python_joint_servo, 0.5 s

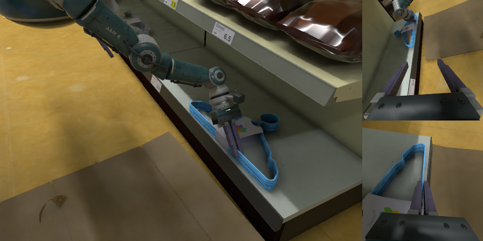R joints 36 9 8 33 140 65 93, 377 -427 174, 2 -64 -77, -100 -3 0, 4. L joints -32 54 -6 139 72 -45 116, 207 90 332, 27 -75 -61, -95 -11 -29, 80. Torso joints 7. Camera -65 -935 785, 36 71 -60, 89 -45 0
right.servo_j([0.624, 0.151, 0.142, 0.580, 2.437, 1.142, 1.615])
right.gripper.move(0.004)
left.servo_j([-0.558, 0.948, -0.100, 2.432, 1.256, -0.791, 2.020])
left.gripper.move(0.080)
torso.move(0.007)

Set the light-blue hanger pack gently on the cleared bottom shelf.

right.servo_j([0.640, 0.152, 0.139, 0.546, 2.431, 1.129, 1.629])
right.gripper.move(0.044)
left.servo_j([-0.560, 0.948, -0.099, 2.432, 1.256, -0.790, 2.019])
